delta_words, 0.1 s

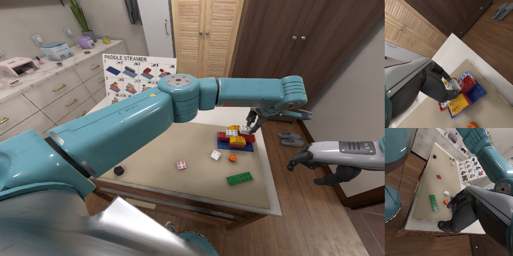R 285 316 136, 0 100 0, -80 0 59, 27, tips 15 18 124, 15 76 126, 6 44 74. L 239 390 365, -17 98 -14, -10 -16 -98, 15, tips 15 -26 124, 16 -67 125, 6 -45 62. Base. Head 27 47. Camera 497, 0 73 68, 100 0 0

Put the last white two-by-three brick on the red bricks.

R right 0 close 1t500500500i500500500m500500499 L right 1 down 5 away 1 ccw 1 tipleft 1 close 14t502478494i503521493m500500500 B500500500 E499500
